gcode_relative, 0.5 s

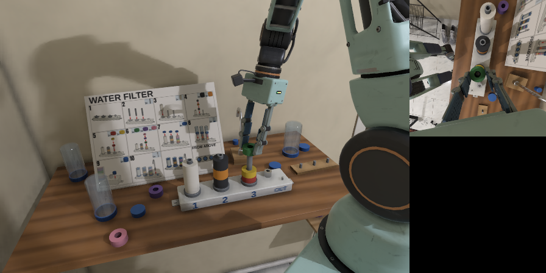R 372 -155 1019, 3 24 -97, 99 -12 0, 41. Base. Camera 0 335 1367, 67 -58 -47, -68 -74 -5

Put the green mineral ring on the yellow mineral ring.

G91 G1 X-0.2 Y0.0 Z-50.4 A0.0 B0.0 C0.0 S31.1
